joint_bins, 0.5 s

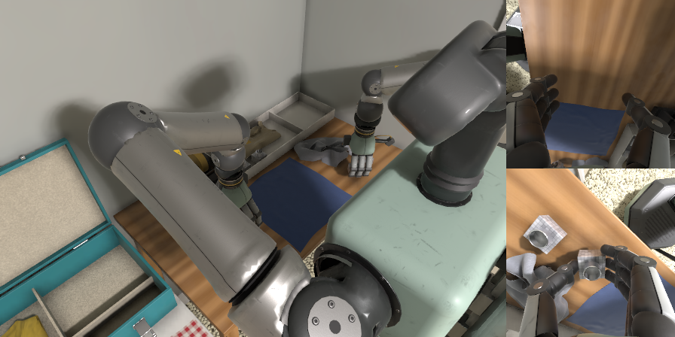R joints 106 79 -125 115 -72 -5 -10, 393 -439 40, 0 0 -100, -70 72 0, 35, tips 0 -25 144, 23 24 146, 0 28 147, -23 27 146. L joints 116 9 -125 106 -54 17 10, 472 28 114, -1 0 -100, 100 9 -1, 99, tips 0 59 145, 23 -57 147, 0 -57 147, -23 -58 147. Torso joints 702. Base. Camera -14 406 886, 53 -49 -69, -70 -72 -3

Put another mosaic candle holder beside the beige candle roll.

136 125 138 128 112 137 141 42 128 128 128 128 128 128 128 128 128 128 128 128 128 128 128 128 128 128 128 201 128 128 128 128 128 128 128 128 128 128 128 128 128 128 128 128
